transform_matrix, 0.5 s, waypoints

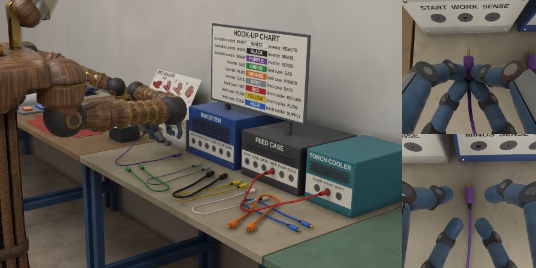R 783 235 92, 58 -1 -82, -59 -70 -41, 48, tips 0 -42 179, 42 0 179, 0 25 179, -25 0 179. L 778 372 103, 63 -1 -77, 53 -72 44, 9, tips 0 18 179, 18 -1 179, 4 -11 173, -10 4 173. Base. Camera -653 -1921 821, 58 77 -26, 80 -60 1
right matrix: 0.567 -0.590 0.576 0.783 -0.717 -0.697 -0.008 0.235 0.406 -0.408 -0.818 0.092; gripper: 0.048; thumb: 0.000 -0.042 0.179; index: 0.042 0.000 0.179; middle: 0.000 0.025 0.179; ring: -0.025 0.000 0.179
left matrix: 0.560 0.535 0.633 0.778 0.694 -0.720 -0.005 0.372 0.453 0.442 -0.774 0.103; gripper: 0.009; thumb: 0.000 0.018 0.179; index: 0.018 -0.001 0.179; middle: 0.004 -0.011 0.173; ring: -0.010 0.004 0.173
base: 0.000 0.000 0.000

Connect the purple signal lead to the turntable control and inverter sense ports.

right matrix: 0.582 -0.577 0.573 0.815 -0.706 -0.709 0.004 0.234 0.403 -0.406 -0.820 0.023; thumb: 0.000 -0.042 0.178; ring: -0.025 0.000 0.178
left matrix: 0.560 0.535 0.632 0.778 0.694 -0.720 -0.005 0.372 0.453 0.442 -0.775 0.102; gripper: 0.000; thumb: 0.000 0.015 0.178; index: 0.012 -0.001 0.176; middle: -0.002 -0.002 0.167; ring: 0.000 -0.002 0.166
